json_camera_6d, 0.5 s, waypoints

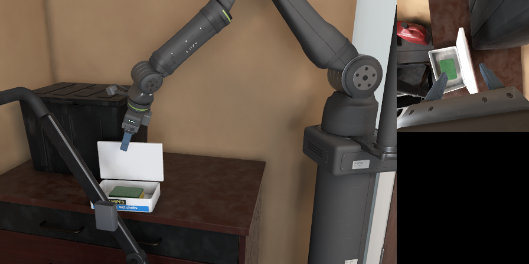R -215 19 1155, -33 76 56, 10 -56 82, 78. Camera 563, 0 -95 -30
{"arm": {"position": [-0.215, 0.019, 1.155], "rotation": [-0.937, -0.332, -0.109, 0.104, -0.563, 0.820], "gripper": 0.078}}

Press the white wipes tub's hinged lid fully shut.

{"arm": {"position": [-0.221, 0.048, 1.185], "rotation": [-0.931, -0.349, -0.111, 0.113, -0.562, 0.819], "gripper": 0.038}}
